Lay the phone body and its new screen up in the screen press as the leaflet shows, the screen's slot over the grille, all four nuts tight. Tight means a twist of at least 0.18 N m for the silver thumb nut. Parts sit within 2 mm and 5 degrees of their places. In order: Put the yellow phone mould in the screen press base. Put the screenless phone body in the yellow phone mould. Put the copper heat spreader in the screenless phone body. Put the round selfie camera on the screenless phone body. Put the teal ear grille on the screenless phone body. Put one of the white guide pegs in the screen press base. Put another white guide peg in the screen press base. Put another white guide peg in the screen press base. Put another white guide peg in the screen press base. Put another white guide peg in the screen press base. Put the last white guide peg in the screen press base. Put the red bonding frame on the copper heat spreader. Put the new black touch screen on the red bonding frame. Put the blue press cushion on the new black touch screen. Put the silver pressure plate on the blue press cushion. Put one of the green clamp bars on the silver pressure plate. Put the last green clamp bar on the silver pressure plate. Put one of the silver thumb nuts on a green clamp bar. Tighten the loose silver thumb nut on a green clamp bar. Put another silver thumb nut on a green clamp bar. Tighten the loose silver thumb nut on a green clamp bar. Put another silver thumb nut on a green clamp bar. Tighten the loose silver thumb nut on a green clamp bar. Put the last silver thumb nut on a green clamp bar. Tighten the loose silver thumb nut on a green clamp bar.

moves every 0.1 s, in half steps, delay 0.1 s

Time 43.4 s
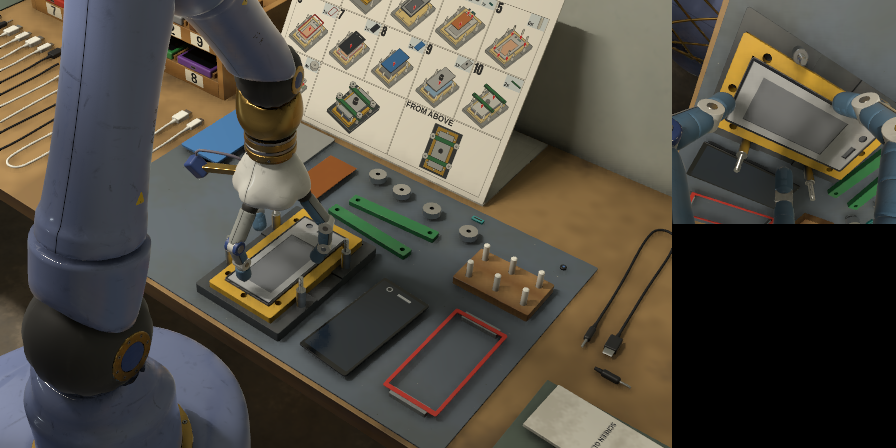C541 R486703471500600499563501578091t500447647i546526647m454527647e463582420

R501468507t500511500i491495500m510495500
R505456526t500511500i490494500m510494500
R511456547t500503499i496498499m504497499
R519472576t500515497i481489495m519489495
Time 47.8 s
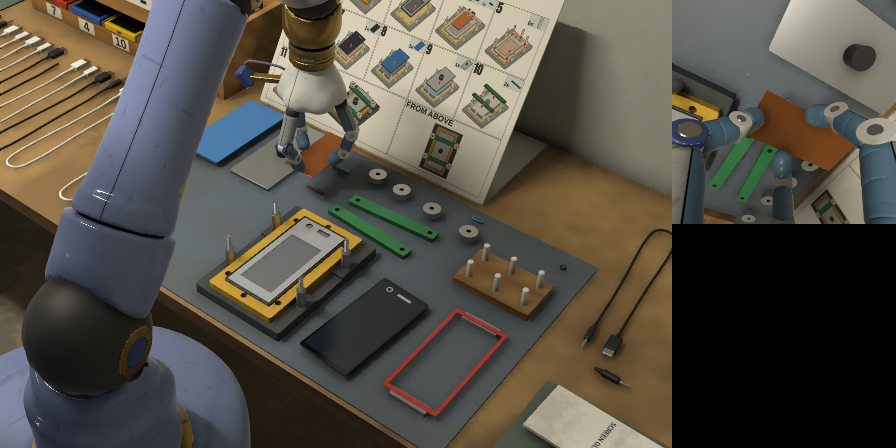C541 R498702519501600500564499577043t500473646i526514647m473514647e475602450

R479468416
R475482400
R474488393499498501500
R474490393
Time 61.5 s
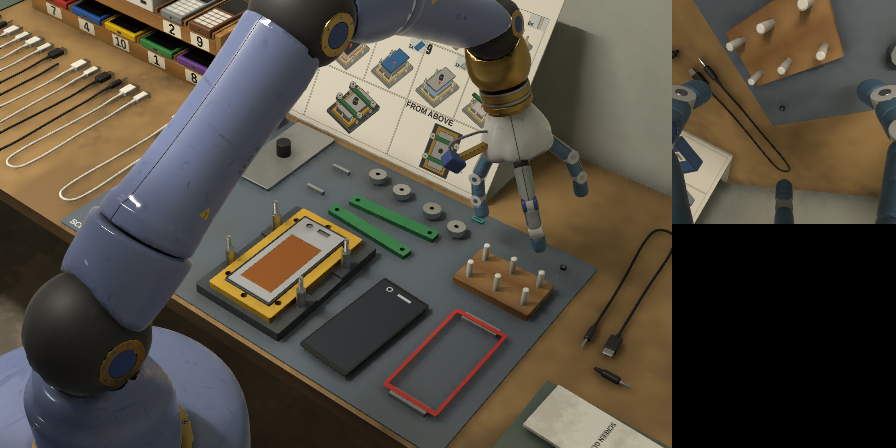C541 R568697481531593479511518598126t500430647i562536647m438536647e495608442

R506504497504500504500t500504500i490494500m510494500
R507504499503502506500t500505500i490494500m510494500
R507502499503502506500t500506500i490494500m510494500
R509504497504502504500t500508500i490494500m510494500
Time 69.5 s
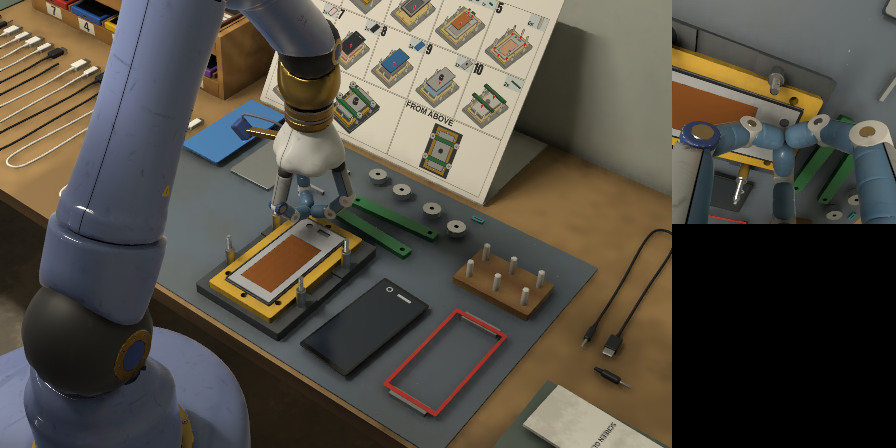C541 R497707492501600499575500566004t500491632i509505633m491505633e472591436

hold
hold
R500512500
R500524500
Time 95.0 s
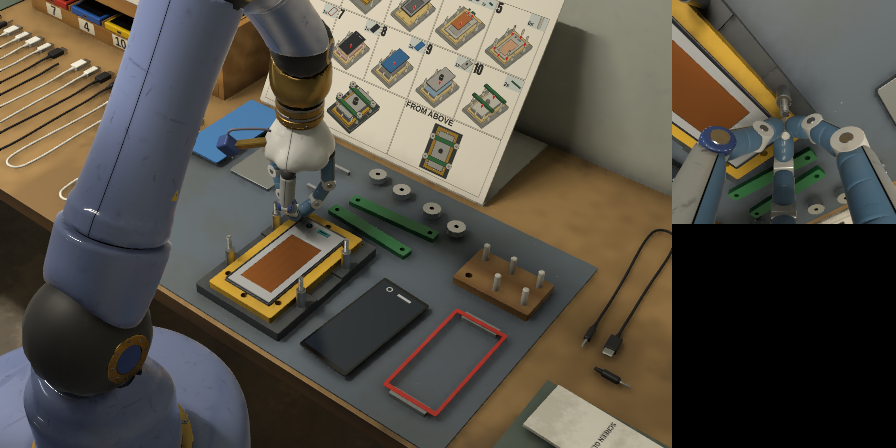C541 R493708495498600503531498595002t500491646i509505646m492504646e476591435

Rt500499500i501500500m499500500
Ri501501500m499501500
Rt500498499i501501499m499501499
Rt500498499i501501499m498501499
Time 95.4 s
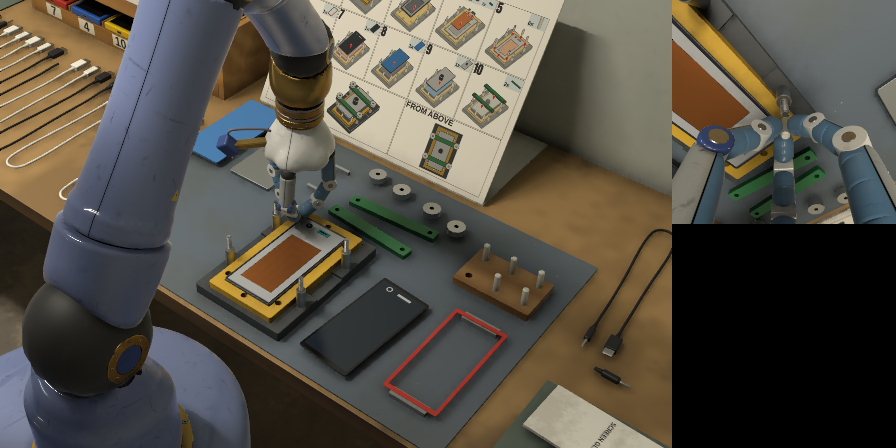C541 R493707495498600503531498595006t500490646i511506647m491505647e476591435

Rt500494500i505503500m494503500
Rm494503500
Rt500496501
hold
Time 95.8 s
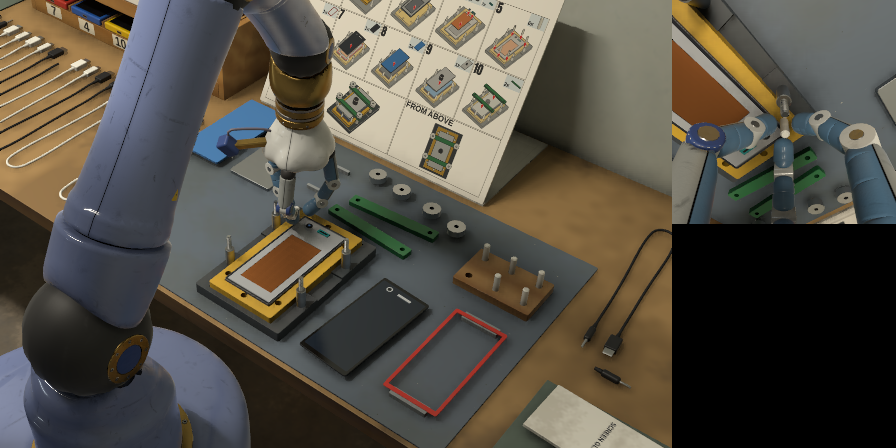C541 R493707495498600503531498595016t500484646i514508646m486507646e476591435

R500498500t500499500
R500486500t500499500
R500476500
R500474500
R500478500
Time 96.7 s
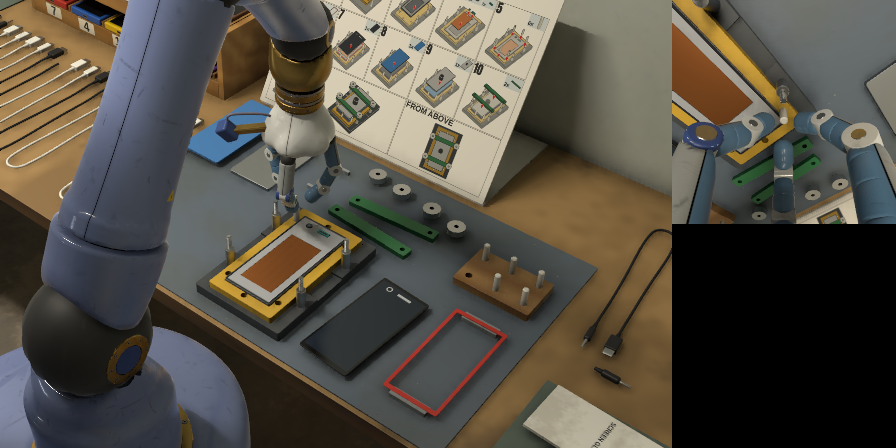C541 R493702495498600503531498595020t500482646i516509647m484509646e474589432

R509488497t500499500m499501500
R521478494500502500500
R549478488500504500500
R574486483499506499500
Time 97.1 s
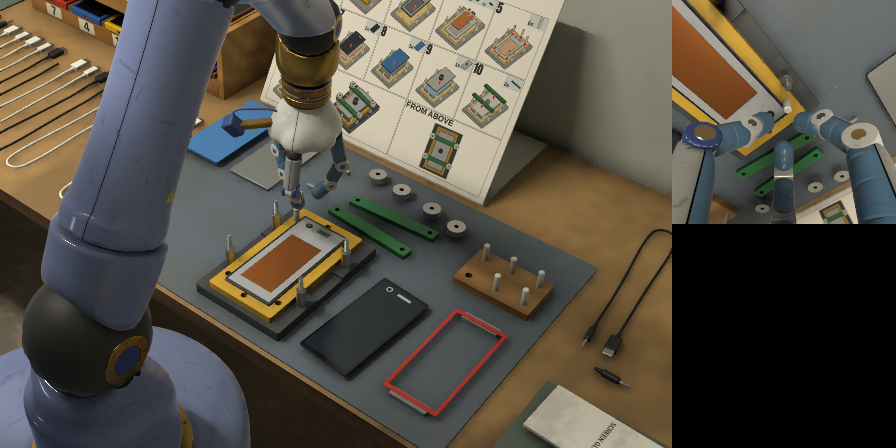C541 R495700495498600503532498595021t500482646i516509647m484509646e474589431

R594494478497508500500i501500500
R603496475499510499500
R607498474499510499500
R608498475499510499500
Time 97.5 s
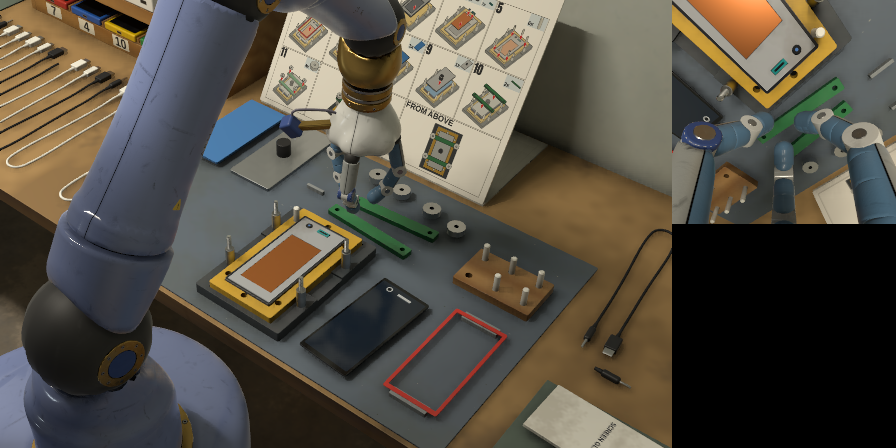C541 R513698490498600502537499593022t500481646i516509647m483509646e480591429

R608500475497510497500
R606500475497510497500
R604500474497510497500
R600506475500508497500
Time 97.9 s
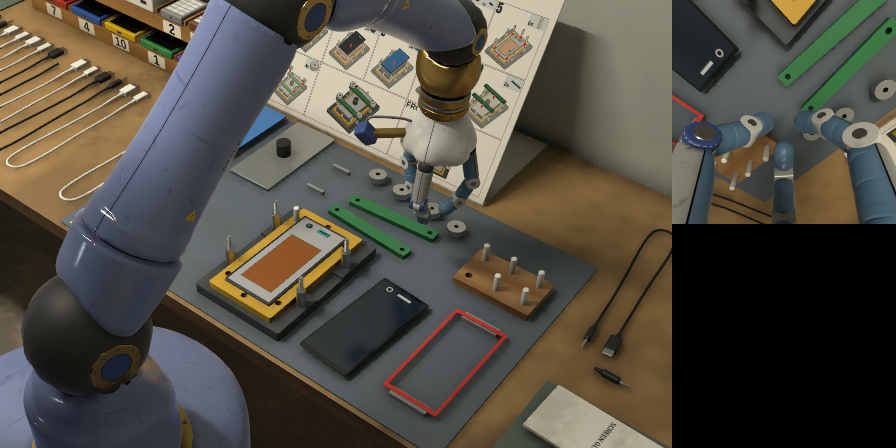C541 R536697485499600501544500590022t500481646i517509647m483509646e490596430

R580520480500506497500
R557534485500506497500
R531534493
R513528496
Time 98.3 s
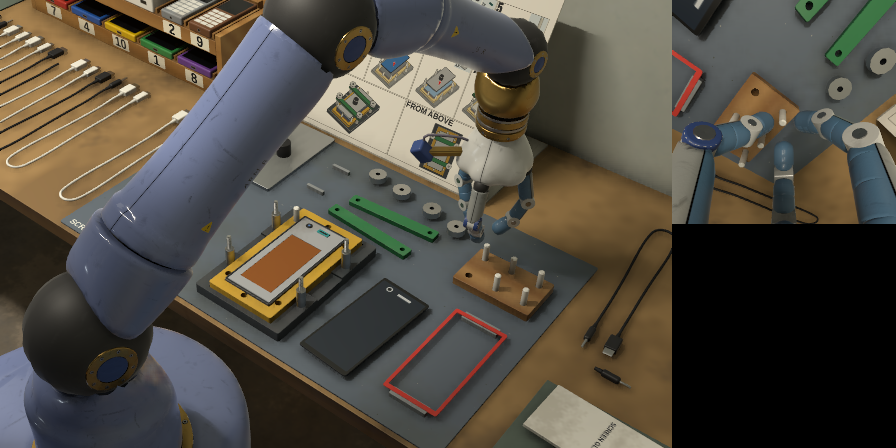C541 R554702480500600500549500587022t500481646i517509647m483509646e499603431

R503514500
hold
hold
hold
R500512500t500504500i495498500m504498500
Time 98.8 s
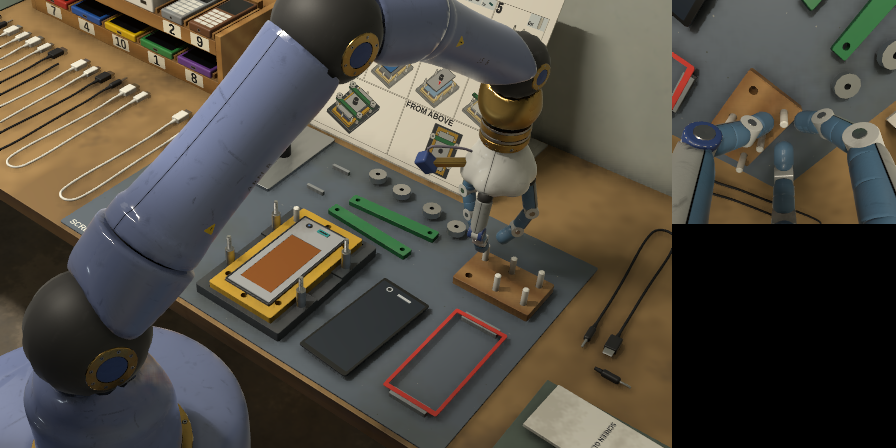C541 R555705480500600500549500587022t500481646i517509647m483509646e500605431

R500522500
R501524499t500504500i495498500m504498500
R501520499t500504500i495497500m504498500
R500512500t500504500i495497500m504498500
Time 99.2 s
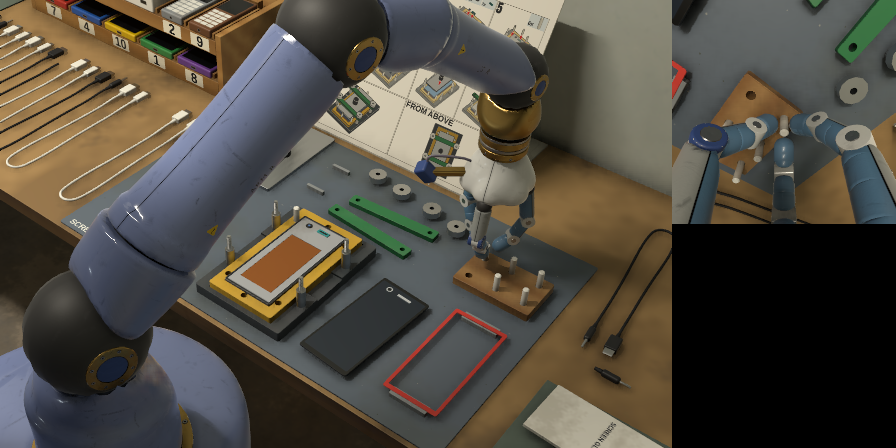C541 R555709480500600500549500587013t500486646i512507647m487507646e501606432

Rt500504500i495497499m504498500
Rt500504500i495497499m504498500
Rt500501500i498499499m501499499
Rt500505497i492495495m507496495
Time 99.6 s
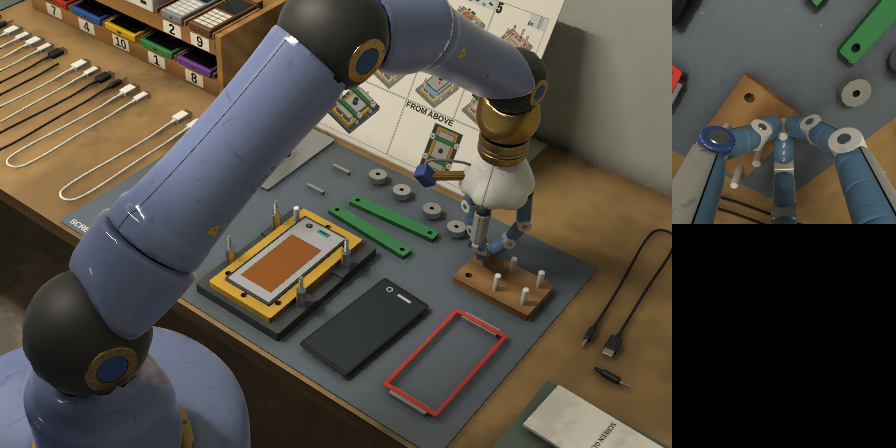C541 R555710480500600500549500587005t500489647i508505647m490506647e502607432

Rt500510494i486492491m513492491
Rt500512493i484490489m516491490
hold
R500496500i485491490
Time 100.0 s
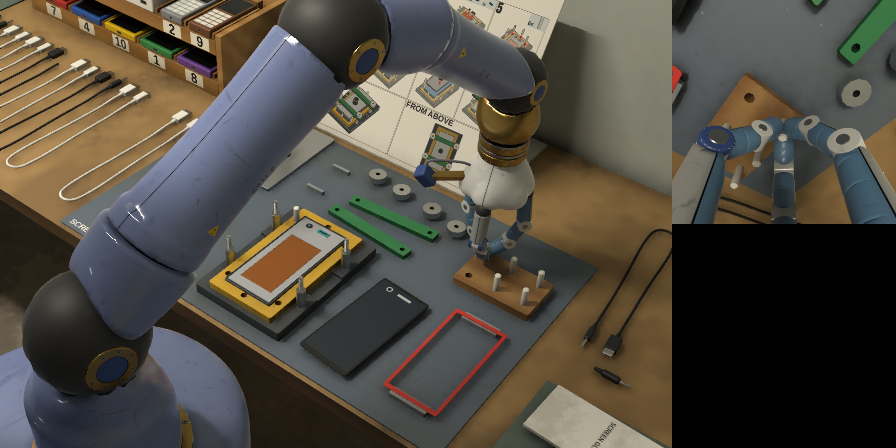C541 R555710480500600500549500587003t500490646i507504646m491505646e502607432

R500484500
R497470500
R484456504
R466450507499502501500
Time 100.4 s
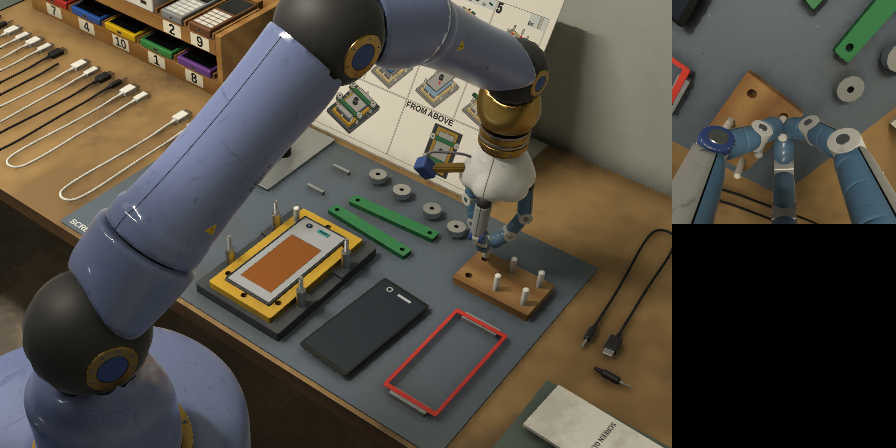C541 R554706480500600500549500587002t500491646i507504646m491505646e501606432

R439460513499506501500
R417476520500510500500
R404486524500510500500
R399490523499510501500
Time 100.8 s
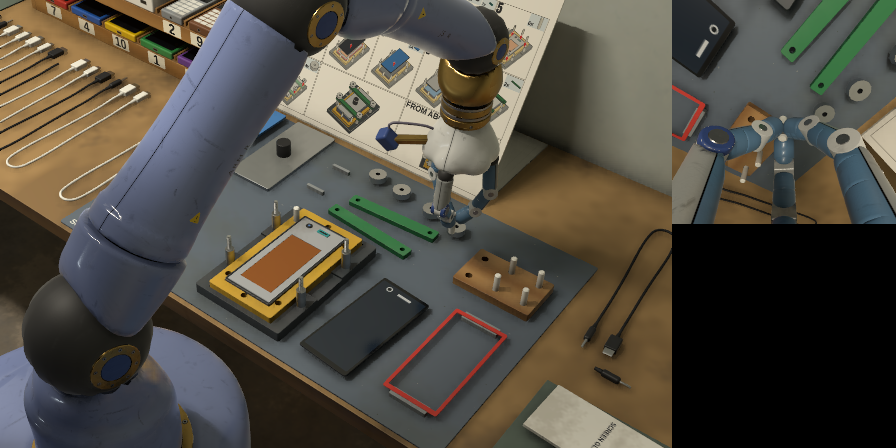C541 R543699483501600500552500585002t500491646i507504646m491505646e492598431

R399492523499510501500
R399492523499510501500
R400492522499510501500
R404498521499508501500
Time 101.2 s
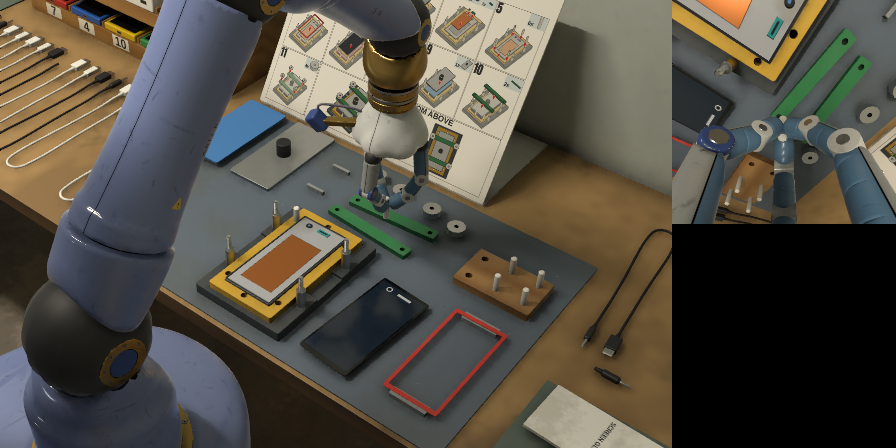C541 R522697488501600500558500581002t500491646i507504646m491505646e481592431

R423512517501508501500e477492502
R443526512501506501500
R469530507
R487524504
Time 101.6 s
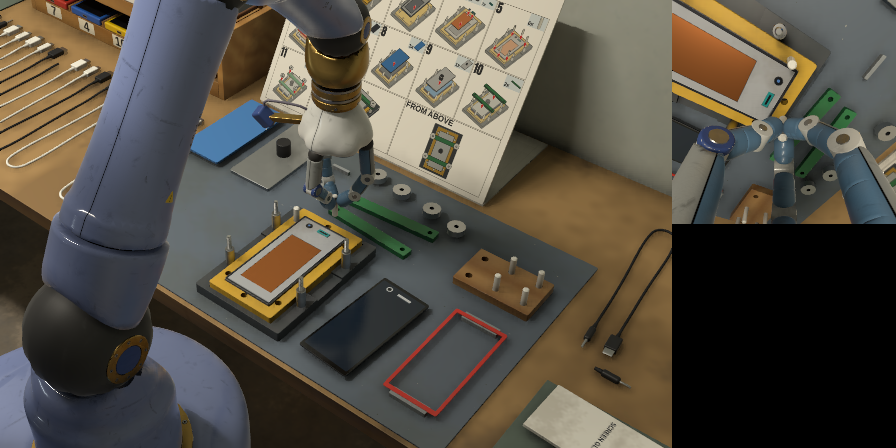C541 R504700492501600500563500578002t500491646i507504646m491505646e475590432

R497514500
hold
hold
hold
R501506501500500503500
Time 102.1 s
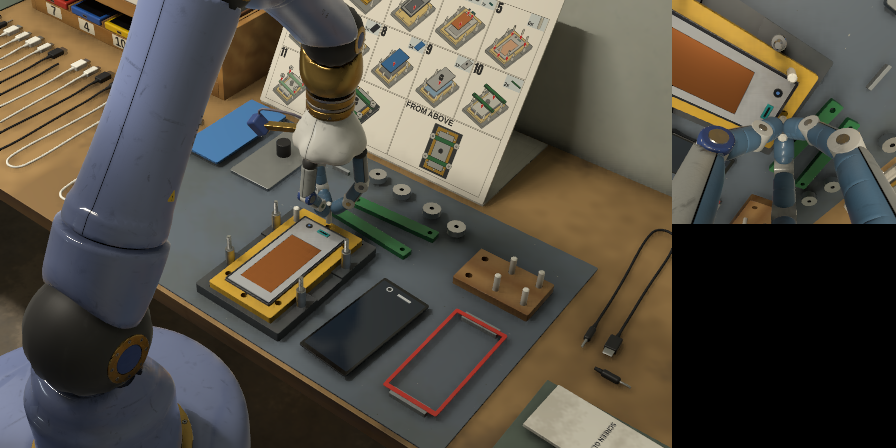C541 R504703492500600500563500578002t500491646i507504646m491505646e476591434

R500514503500500506500
R501516501
R500512500
R500512500501500501500
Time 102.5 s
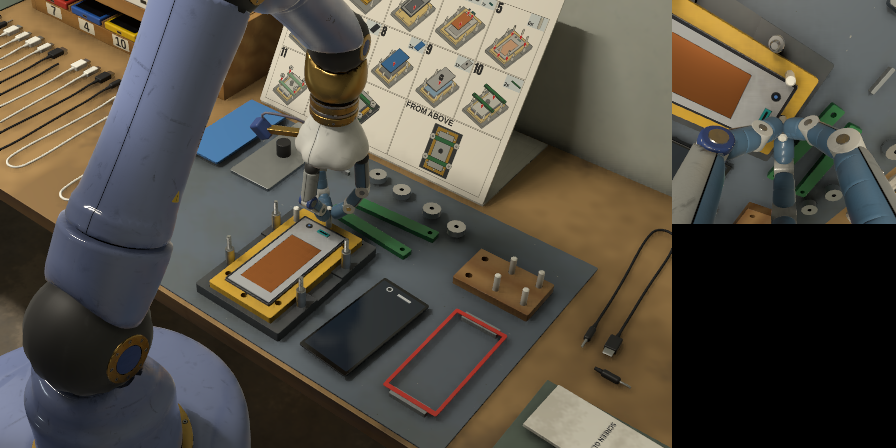C541 R504706492498600500563502578002t500491646i507504646m491505646e477592435

R500514500
hold
hold
hold
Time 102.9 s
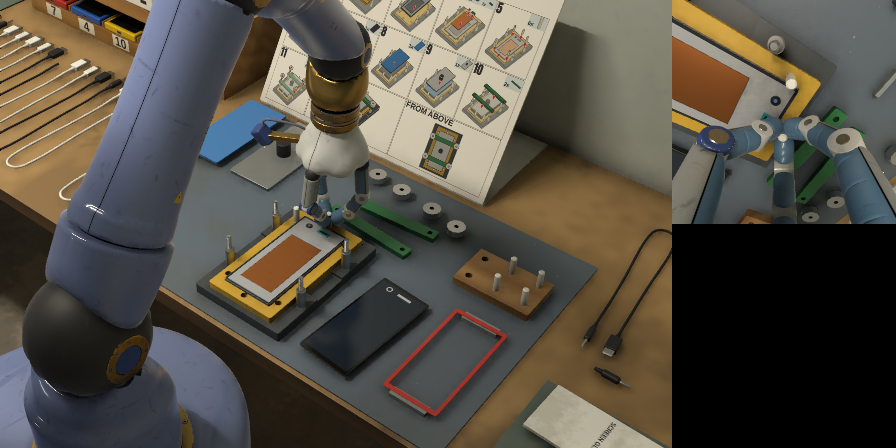C541 R504708492497600500563502578002t500491646i507504646m491505646e478593436

R500500500t500506497i492496496m507495496
Rt500499500i499500500m501500500
Ri501500500m499501500
Rt500499500i501500500
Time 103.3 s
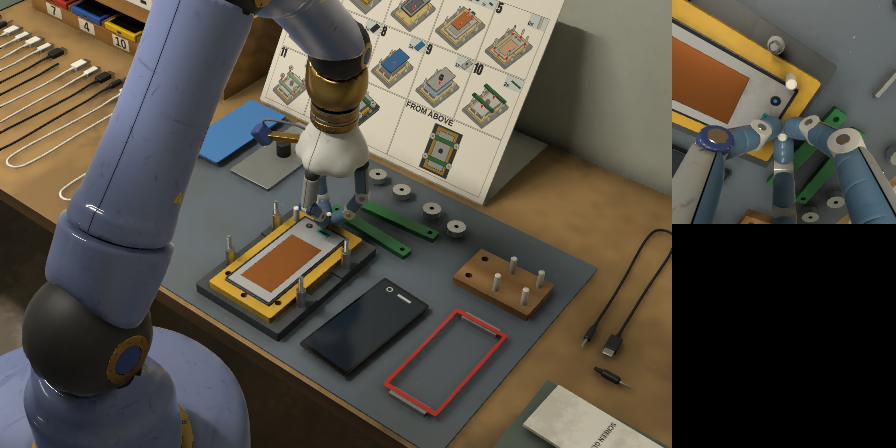C541 R504708492497600500563502578005t500489646i507505647m490506646e478593436

Rt500498499i502501499m499501499
Rt500498499i502501499m498501499
Rt500494500i507504499m495503500
Rt500495501i506504501
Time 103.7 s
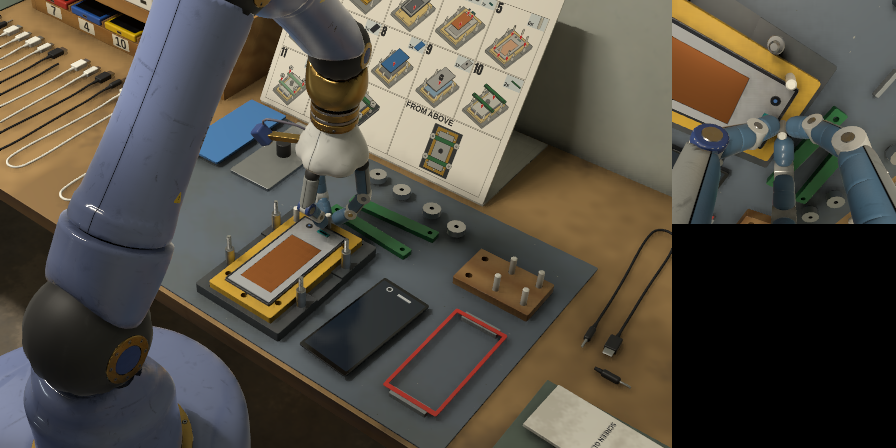C541 R504708492497600500563502578008t500487645i509505646m489506646e478593436

Ri505503501m497502501
hold
R500494500
R500482500
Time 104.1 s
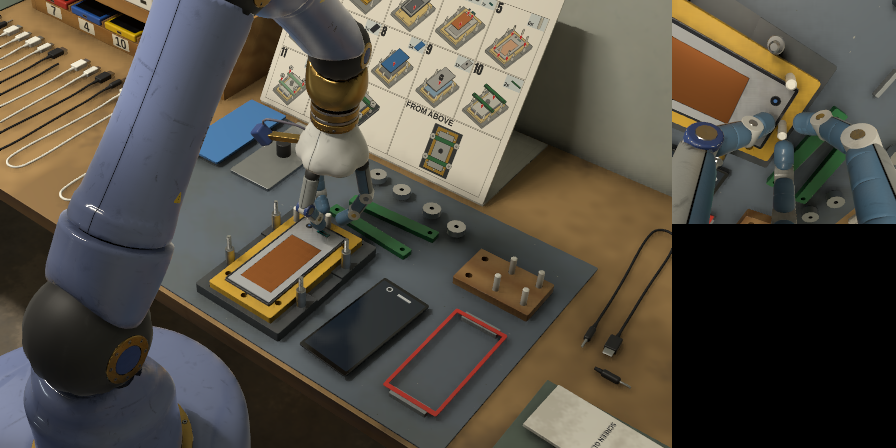C541 R504708492497600500563502578020t500482646i515509647m484509646e478593436

R500474500
R500474500
R500480500
hold
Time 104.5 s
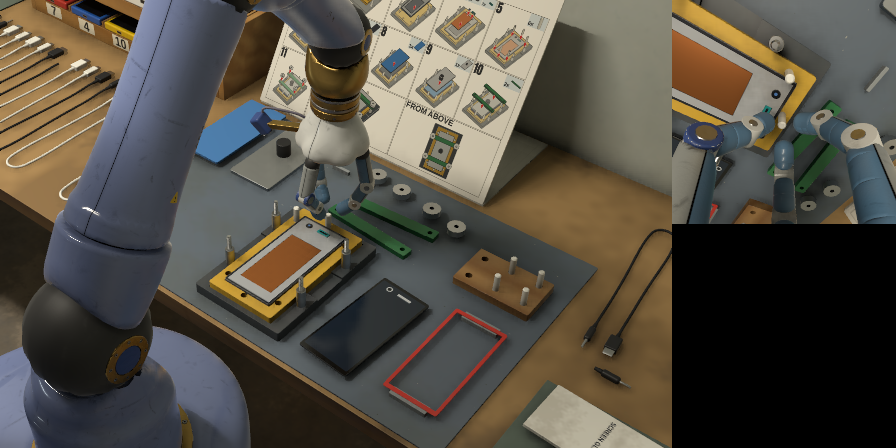C541 R504703492497600500563501578020t500482646i515509647m484509646e477591434

hold
hold
R507488496t500499500i501500500m499500500
R517478492500502500500
R539478480t500499500
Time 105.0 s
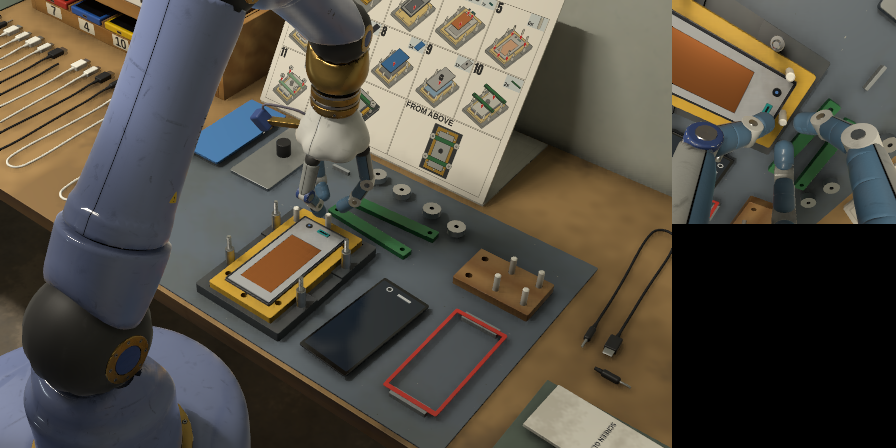C541 R504702492497600500563502578020t500482646i516509647m484509646e477591433

R562484470499504499500
R582492459499504499500
R591496454499504499500
R594498454500504497500
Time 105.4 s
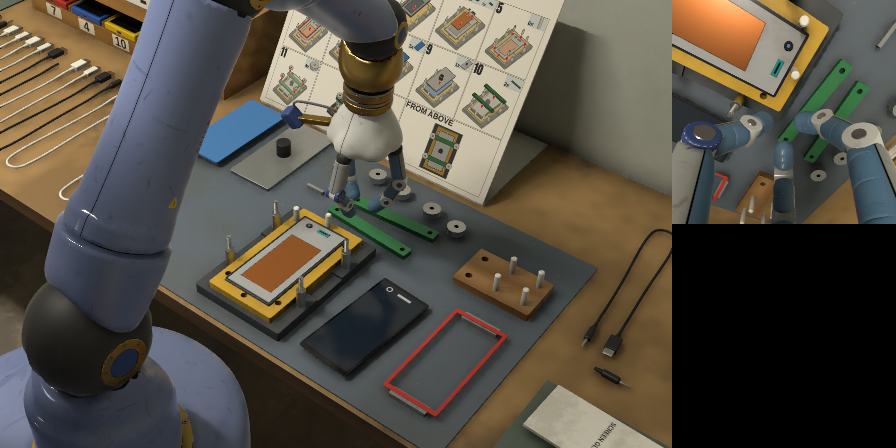C541 R513698488498600500564502576022t500481646i516509647m484509646e480590430

R594498454500506497500
R594498454
R594498454500504497500
R592500455500504497500
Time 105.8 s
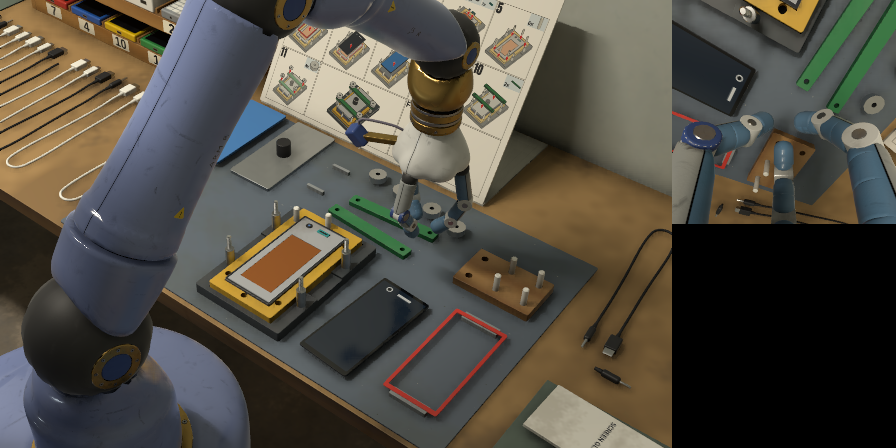C541 R535698476498600500567501574022t500481646i516509647m483509646e487593427

R584506458499506496500
R568522467
R546534476
R526534487
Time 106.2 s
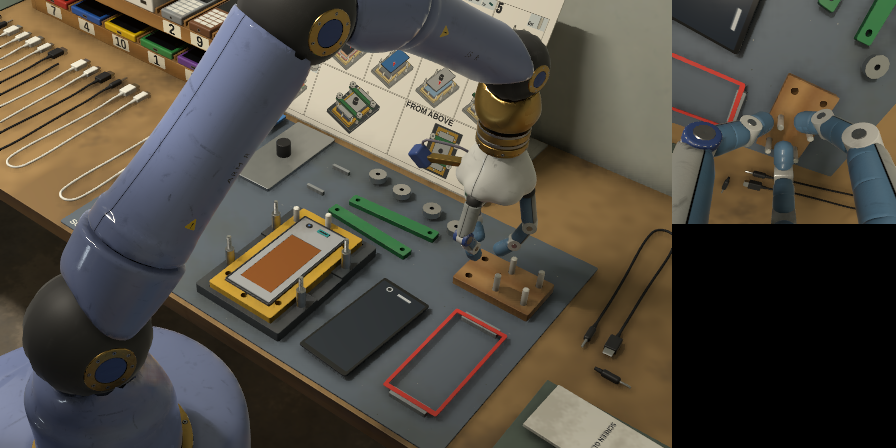C541 R552699467500600499569501572022t500481646i516509647m483509646e495597425

R509526495
R501514499
hold
hold
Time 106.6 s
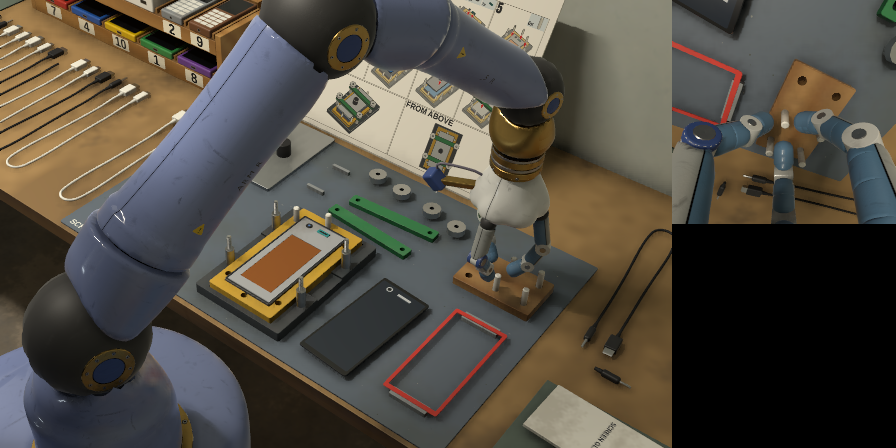C541 R556705466500600499569500572022t500481646i516509647m483509646e499600426

hold
R500510500t500505500i495497500m504498500
R500520500
R500524500t500505500i495497500m504498500
R500520500t500505500i495497500m504498500
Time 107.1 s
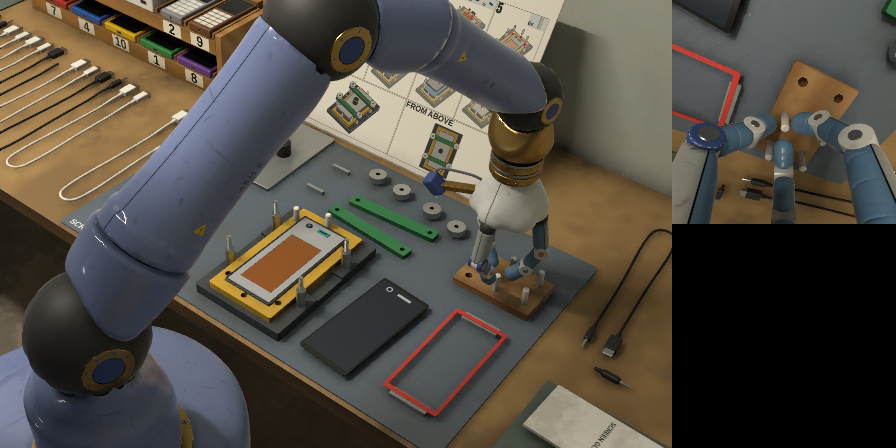C541 R556707466500600499569500572015t500485647i513507647m486508647e499601426

Rt500505500i495497500m504498500
Rt500505500i495497500m504498500
Rt500505500m505497500
R501500499t500504498i493496496m506497497
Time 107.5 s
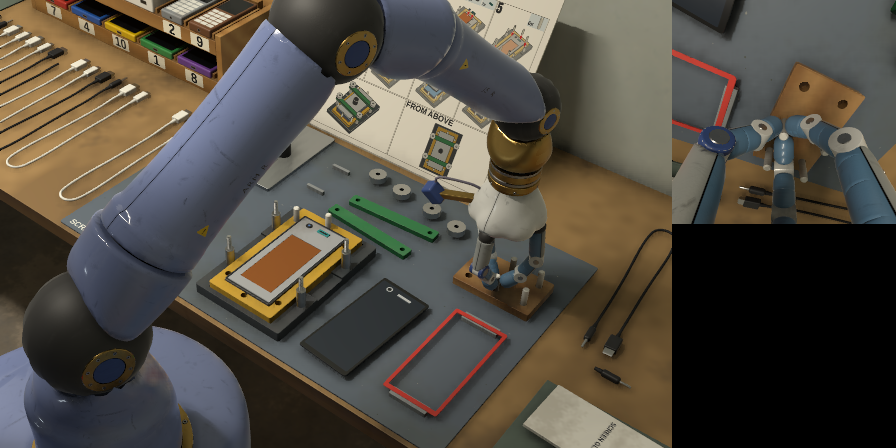C541 R556710466501600499569500572006t500490647i509505648m489506647e500602427

Rt500508495i487493491m512493492
Rt500512492i482490487m517490488
Rm516491489
Ri484491489
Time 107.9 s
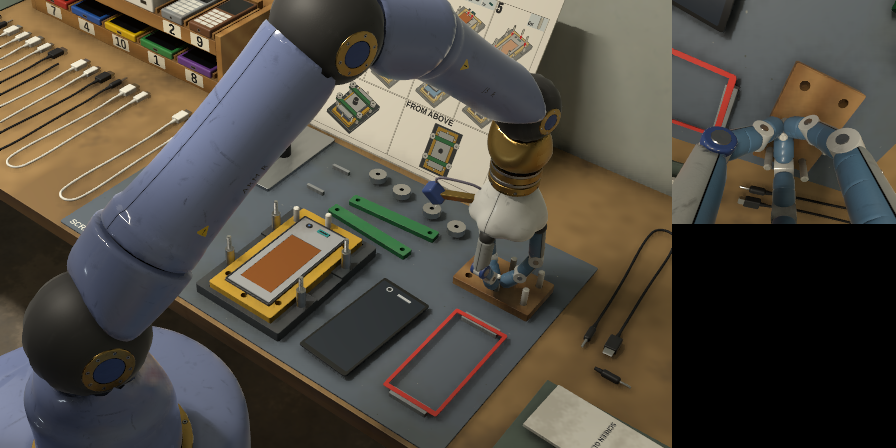C541 R556710465501600499569500572003t500491646i507504647m491505647e500602427

R500496500
R499486501500502500500
R497472503
R486458505500502500500
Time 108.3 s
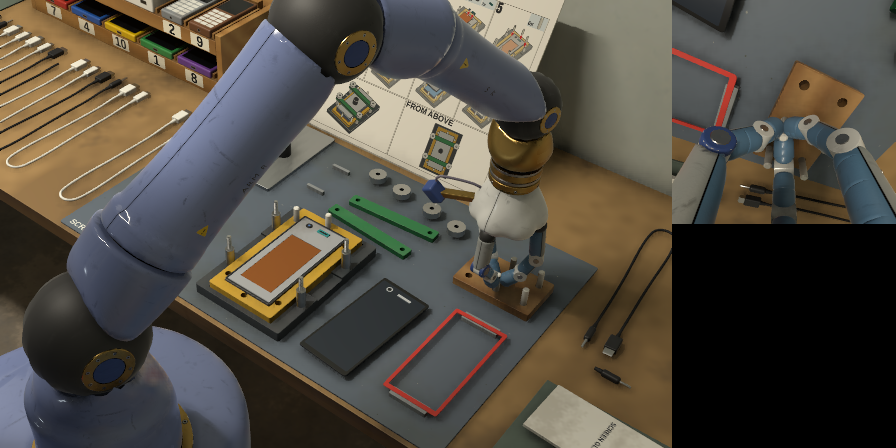C541 R556709466501600499570500572002t500491646i507504646m491505646e500602427

R471450510500504500500
R446458518500510500500
R424474527500514500500
R410484532500514503500
